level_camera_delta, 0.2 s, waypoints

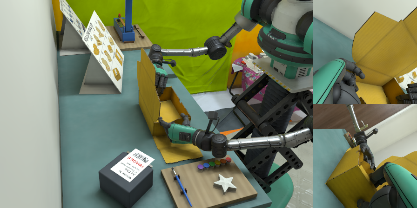R 33 644 1032, -18 80 -58, 39 -48 -78, 6, tips 14 33 123, 20 56 125, 5 52 126, -10 42 58, -21 41 53. L 83 623 828, -22 17 96, 97 0 23, 48, tips 20 -3 123, 15 -88 124, 7 -44 74, -10 -41 66, -21 -39 59. Base. Camera 689, 2 56 83, 100 -4 0

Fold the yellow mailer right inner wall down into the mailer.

R500500499513505504494t505529488i499481492m499482487r500500499l500500499 L501508499500500499503t492501500i495498499m500500500r500500500l499500500 B500500500
